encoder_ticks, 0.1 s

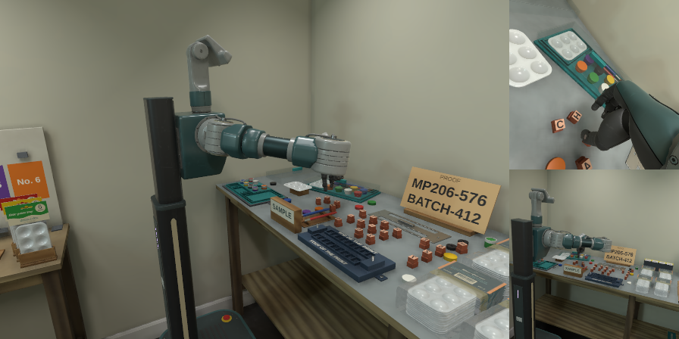R joints 80 54 -89 114 58 -57 43, 537 -105 81, -1 1 -100, 90 43 0, 23, tips 15 20 125, 16 73 125, 7 43 74, -10 40 66, -21 39 60. Torso joints 640. Base. Camera -270 -1091 488, 42 87 -25, 90 -44 -4
2956,2663,1038,3345,2704,1401,2538,23,15,20,125,16,73,125,7,43,74,-10,40,66,-21,39,60,640,0,0,2048

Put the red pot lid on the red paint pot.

2973,2699,1023,3258,2769,1453,2448,24,15,20,125,16,73,125,7,43,74,-10,40,66,-21,39,60,640,0,0,2048
